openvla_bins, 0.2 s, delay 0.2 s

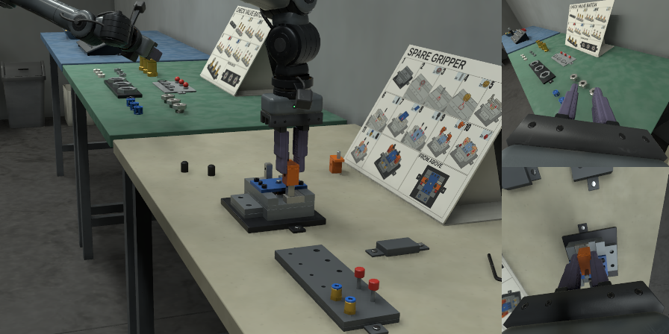R 68 -4 1253, -1 96 28, -94 9 -33, 22. L -271 -311 1982, 30 12 95, 84 44 -32, 29. Base. Camera 455, 2 -96 -28

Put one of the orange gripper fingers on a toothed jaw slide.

128 134 130 128 128 128 0 128 128 128 128 128 128 78 128 128 128
